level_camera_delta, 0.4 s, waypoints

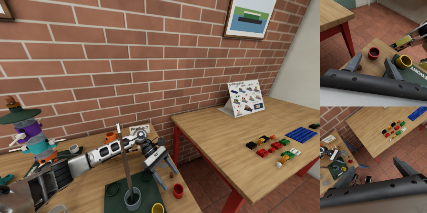R 363 64 77, 3 82 57, 100 0 -6, 110. L 41 447 263, 63 57 -52, -64 0 -77, 66. Base. Camera 498, 0 43 90, 100 0 0

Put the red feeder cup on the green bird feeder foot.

L528525477 B500500500
